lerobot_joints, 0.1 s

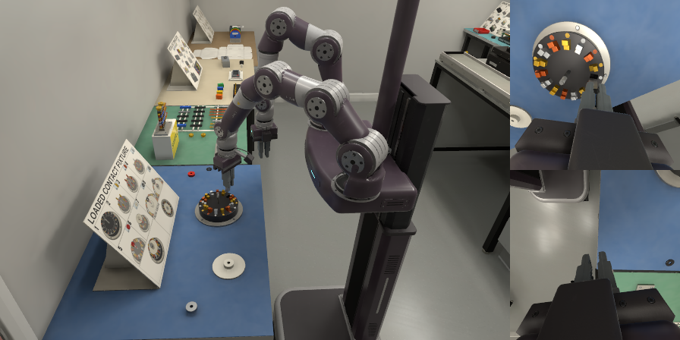R joints 19 9 46 121 1 4 -121, 275 -264 121, 0 0 -100, 98 19 0, 14. L joints -40 46 25 74 -1 35 -2, 415 -107 98, 1 0 -100, -67 -74 -1, 7. Torso joints 831. Base. Camera 374 963 877, -4 -83 -56, -100 5 0
{"right_j1.pos": 19.0, "right_j2.pos": 9.2, "right_j3.pos": 46.0, "right_j4.pos": 121.2, "right_j5.pos": 1.2, "right_j6.pos": 3.8, "right_j7.pos": -121.2, "right_grip.pos": 15, "left_j1.pos": -40.0, "left_j2.pos": 46.0, "left_j3.pos": 24.8, "left_j4.pos": 74.3, "left_j5.pos": -0.6, "left_j6.pos": 34.6, "left_j7.pos": -2.0, "left_grip.pos": 8, "t1.pos": 830.8, "forward.pos": 0.0, "left.pos": 0.0, "turn_left.pos": 0.0}

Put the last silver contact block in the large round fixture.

{"right_j1.pos": 19.0, "right_j2.pos": 9.2, "right_j3.pos": 46.0, "right_j4.pos": 121.2, "right_j5.pos": 1.3, "right_j6.pos": 3.8, "right_j7.pos": -121.3, "right_grip.pos": 15, "left_j1.pos": -40.1, "left_j2.pos": 47.9, "left_j3.pos": 25.2, "left_j4.pos": 73.3, "left_j5.pos": -0.2, "left_j6.pos": 32.8, "left_j7.pos": -2.6, "left_grip.pos": 0, "t1.pos": 831.1, "forward.pos": 0.0, "left.pos": 0.0, "turn_left.pos": 0.0}
